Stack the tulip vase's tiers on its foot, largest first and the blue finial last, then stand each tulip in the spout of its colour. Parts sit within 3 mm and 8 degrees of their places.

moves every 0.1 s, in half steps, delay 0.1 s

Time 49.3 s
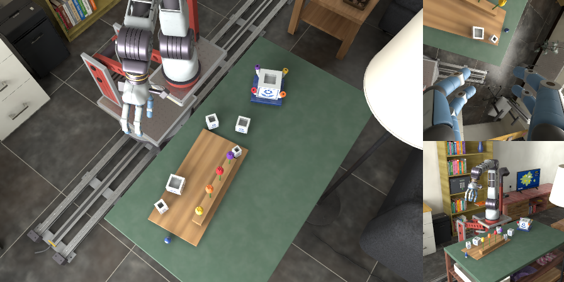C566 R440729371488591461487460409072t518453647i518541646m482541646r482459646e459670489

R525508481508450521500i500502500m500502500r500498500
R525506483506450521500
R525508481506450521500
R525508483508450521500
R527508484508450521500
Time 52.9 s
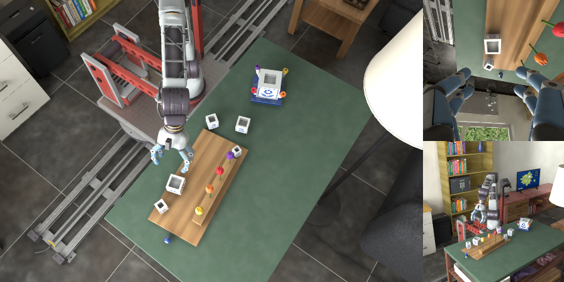C566 R460771356488592463595500469075t518455647i518546646m482546646r482454646e463702473

R498540500e500540500
R498538500e500540500
R500538500e500540500
R500540500e498540500
R500540500e498540500
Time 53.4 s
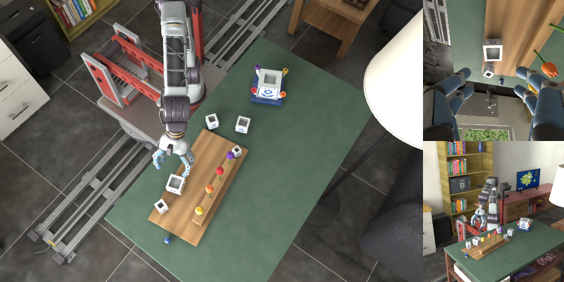C566 R460782356488592463595500469075t518455647i518546646m482546646r482454646e463713473

R498540500e498540500
R498538500e498540500
R500538500e496540501
R500540500e496540501
R500538500e496540501
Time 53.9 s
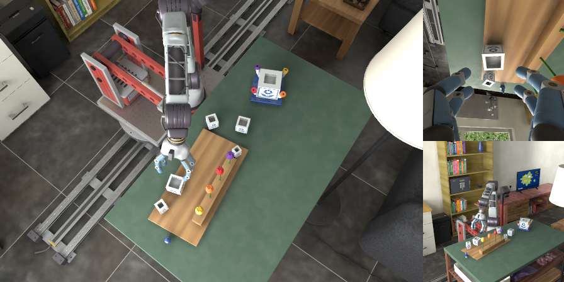C566 R460793356488592463595500469075t518455647i518546646m482546646r482454646e462724473

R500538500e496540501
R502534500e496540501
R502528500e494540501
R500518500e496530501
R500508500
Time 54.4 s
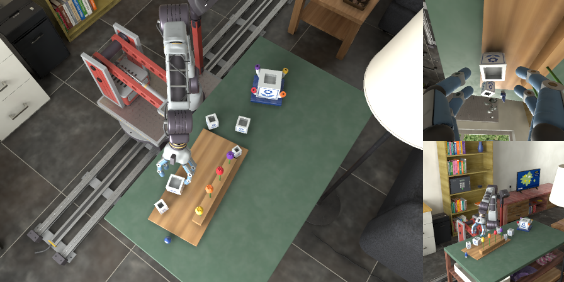C566 R460802356488592463595500469075t518455647i518546646m482546646r482454646e461734473

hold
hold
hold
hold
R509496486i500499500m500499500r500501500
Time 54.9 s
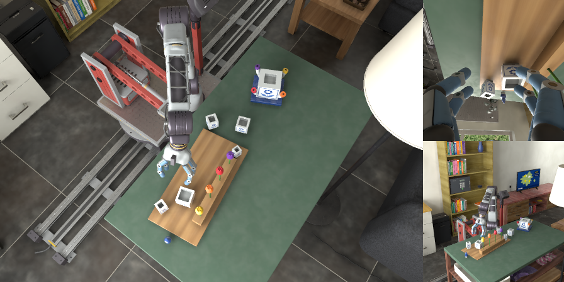C566 R460803356488592463595500469075t518455647i518546646m482546646r482454646e461736473

R517488472502500500500
R522486469t500506500i500490500m500490500r500510500
R525486471t500501499i500499500m500499500r500502500
R528490468502500500500t500502499i500496500m500496500r500504500
R527498464t500499500i500502500m500502500r500498500
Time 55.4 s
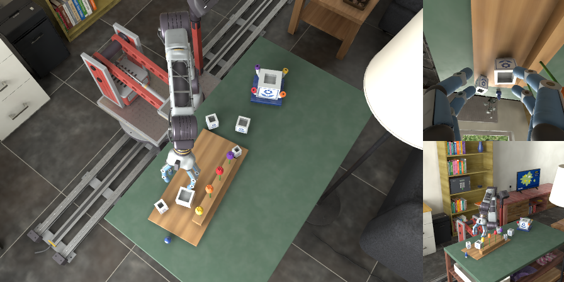C566 R464800350488593464595500469067t518458647i518540647m482540647r482460647e462737466

R518516468502500498500
R506526478502500498500
R500520490
Ri500501500m500501500
R498502500
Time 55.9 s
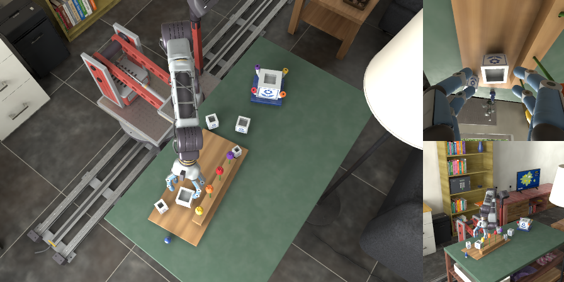C566 R468803344489593466595500468069t518457647i518542647m482542647r482458647e463738458

hold
hold
hold
R501514494
R499530486t500502500i500498500m500498500r500502500
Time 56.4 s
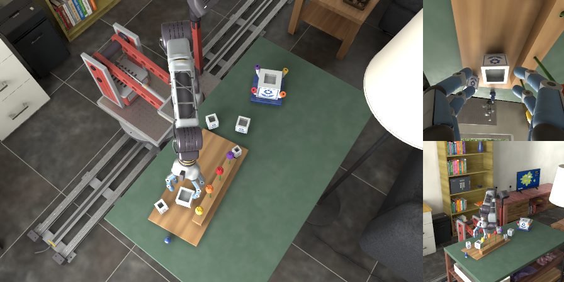C566 R468805343489593466595500469070t518457647i518542647m482542647r482458646e463739457

R498544480t500505500i500495500m500495500r500505500
R496546480
R497538486t500505500i500495500m500495500r500505500
R498526490t500505500i500495500m500495500r500505500
R499512496t500505500i500495500m500495500r500505500
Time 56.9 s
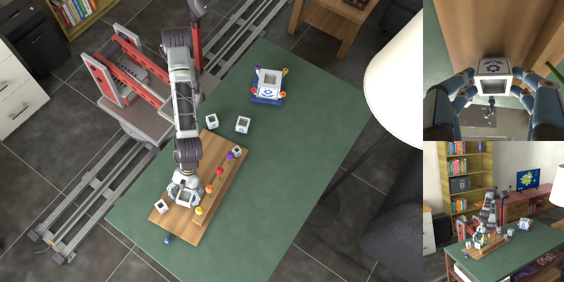C566 R467814339489593466595500469059t518463647i518537647m482537647r482463647e464740453

Rt500505500i500495500m500495500r500505500
R500500500500498500500t500501500i500498500m500498500r500501500
Rt500508498i500489498m500489498r500511498
Rt500514496i500479495m500479495r500521495
Rt500519495i500473493m500473493r500526493
R498498500i500474493
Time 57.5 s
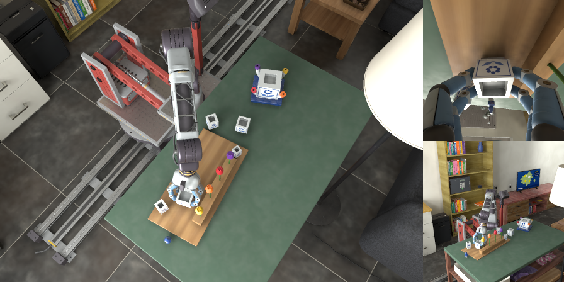C566 R467815339489593466595500469051t518467646i518534646m482534646r482467646e464740452

R495482505
R488464513500496500500
R483442526500490500500
R479428539500484500500
R493424548500482500500
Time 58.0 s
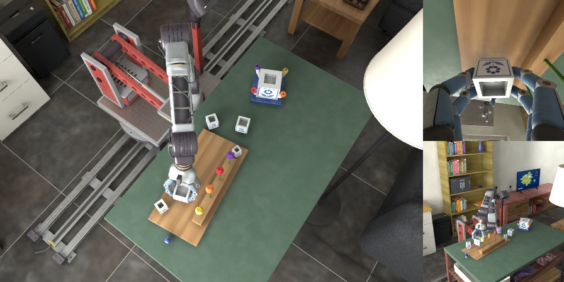C566 R464804344492593465597500476051t518467646i518534646m482534646r482467646e462738459

R515428554500480502500
R543426559502474502500
R563424561502470500500
R575426560502468500500
R581430559502468500500
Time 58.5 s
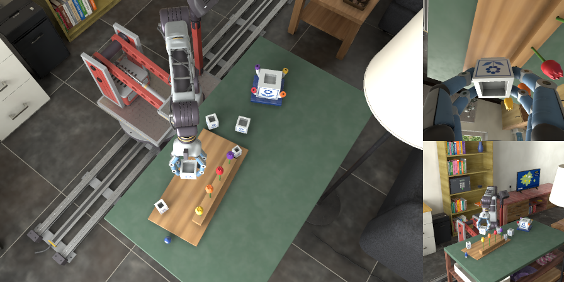C566 R476784360500594465600501501051t518467646i518534646m482534646r482467646e462736474

R585432556500466500500
R587434556500464500500
R588440560502462500500
R589448566502462500500
R588458574502462500500
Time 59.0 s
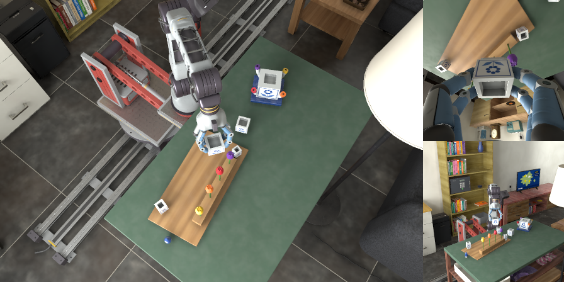C566 R497769375510594466595501531051t518467646i518534646m482534646r482467646e461736481

R586466581502460498500
R581478586502460498500
R579488590500460500500
R575500597500460500500
R569510600502460498500
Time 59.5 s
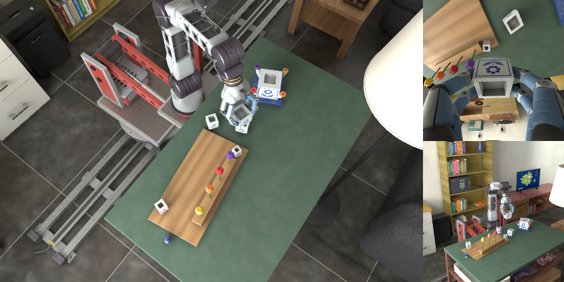C566 R519763398521594472578502563051t518467646i518534646m482534646r482467646e457736488

R565520601502462498500
R561528602502462500500
R558534603502462500500
R554538603502464498500
R552542604502466498500
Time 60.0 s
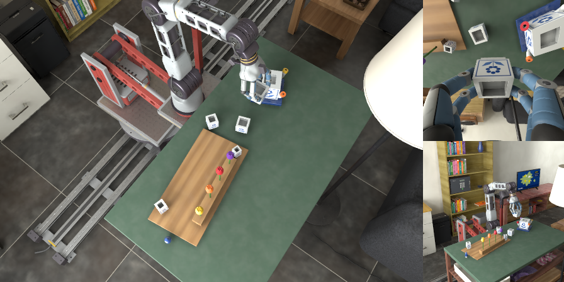C566 R536770426529594481551501586051t518467646i518534646m482534646r482467646e447737493

R551544602502468498500
R553546599502468498500
R550550596502470500500
R541550581502476500500
R531548563502482498500
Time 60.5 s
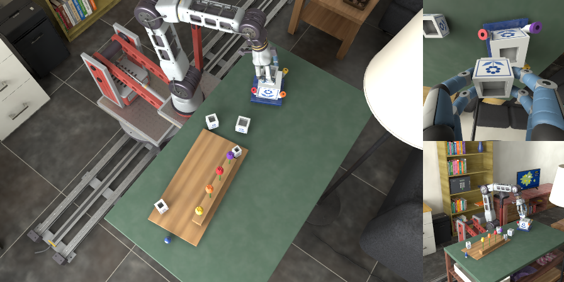C566 R549782453534594491524501597051t518467646i518534646m482534646r482467646e440738490

R520542537500490498500
R509534514500496500500
R503520504
hold
hold
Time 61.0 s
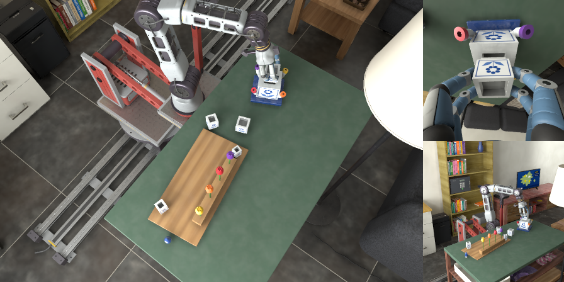C566 R552791460535593493518501598051t518467646i518534646m482534646r482467646e439738488

hold
R498502500
R498506502
R500508502
R500510500
R500510500
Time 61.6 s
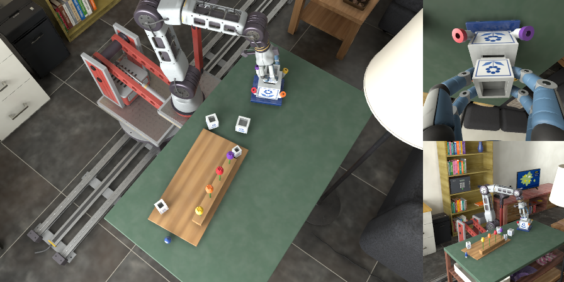C566 R552792460535593493518501598051t518467646i518534646m482534646r482467646e439738488

R500510500
R500510500
R498510500
R498510500
R500510500
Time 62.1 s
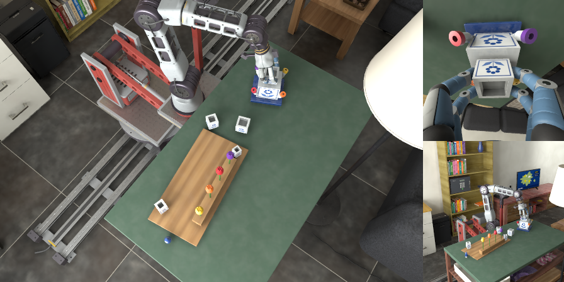C566 R552796460535593493518501598051t518467646i518534646m482534646r482467646e439738488

R500506500
R500502500
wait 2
R500500500t500509498i500487497m500487497r500513497
Rt500500499i500499500m500499500r500501500
Rt500499500i500501500m500501500r500499500
hold
Rt500500501i500501500m500501500r500499500
Rt500499500i500501500
Rt500496500i500505500m500505500r500496500
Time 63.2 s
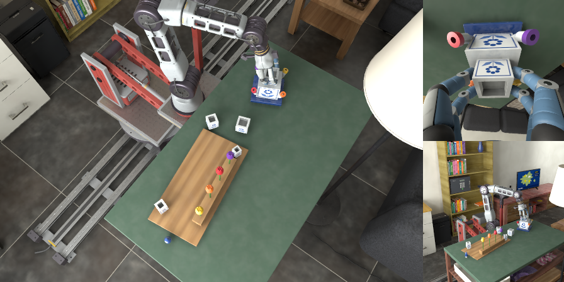C566 R552797460535593493518501598056t518464647i518536646m482536646r482464646e439738488

R500502500502500500500t500492500i500508500m500508500r500492500
Rt500491500i500509500m500509500r500491500
R500500500r500493500
hold
R498492500
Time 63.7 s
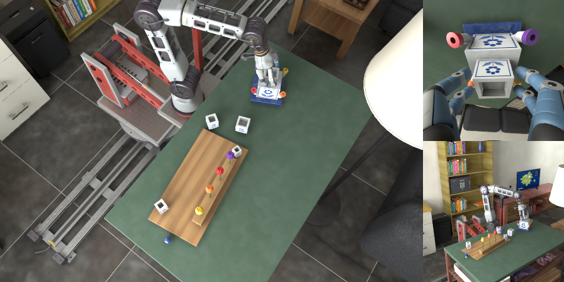C566 R552797460536593494518500598074t518455647i518545646m482545646r482455647e439738488

R496474501
R494456499
R491442496500502500500
R478444482500502502500
R456456456500504502500
